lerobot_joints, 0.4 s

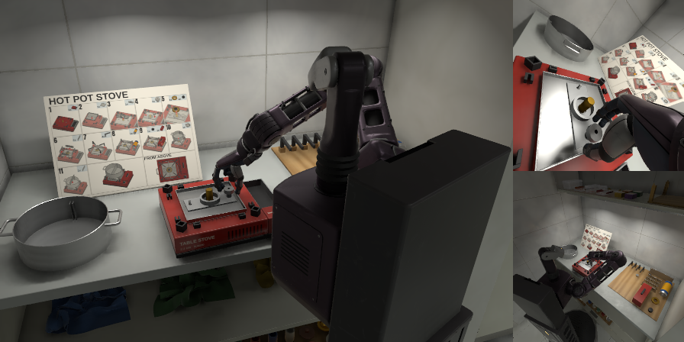R joints 128 39 -126 129 69 -47 72, 442 -58 91, 0 -1 -100, 89 46 0, 34, tips 12 16 105, 20 63 106, 5 63 105, -8 34 55, -18 33 50. Torso joints 537. Base. Camera -339 466 643, 69 -55 -47, -62 -79 1
{"j1.pos": 127.9, "j2.pos": 39.2, "j3.pos": -125.9, "j4.pos": 129.3, "j5.pos": 68.6, "j6.pos": -47.0, "j7.pos": 72.1, "grip.pos": 43, "thumb_x.pos": 12.3, "thumb_y.pos": 15.7, "thumb_z.pos": 104.7, "index_x.pos": 19.9, "index_y.pos": 62.8, "index_z.pos": 105.8, "middle_x.pos": 4.7, "middle_y.pos": 62.6, "middle_z.pos": 105.1, "ring_x.pos": -7.9, "ring_y.pos": 34.1, "ring_z.pos": 55.0, "little_x.pos": -17.6, "little_y.pos": 32.5, "little_z.pos": 49.6, "t1.pos": 537.2, "forward.pos": 0.0, "left.pos": 0.0, "turn_left.pos": 0.0}

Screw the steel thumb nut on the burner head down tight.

{"j1.pos": 118.0, "j2.pos": 46.7, "j3.pos": -116.9, "j4.pos": 117.4, "j5.pos": 105.2, "j6.pos": -39.8, "j7.pos": -1.4, "grip.pos": 43, "thumb_x.pos": 12.3, "thumb_y.pos": 15.4, "thumb_z.pos": 104.8, "index_x.pos": 19.8, "index_y.pos": 63.5, "index_z.pos": 105.8, "middle_x.pos": 4.6, "middle_y.pos": 62.9, "middle_z.pos": 105.1, "ring_x.pos": -8.0, "ring_y.pos": 34.0, "ring_z.pos": 55.1, "little_x.pos": -17.3, "little_y.pos": 32.5, "little_z.pos": 49.7, "t1.pos": 536.3, "forward.pos": 0.0, "left.pos": -0.2, "turn_left.pos": 0.0}
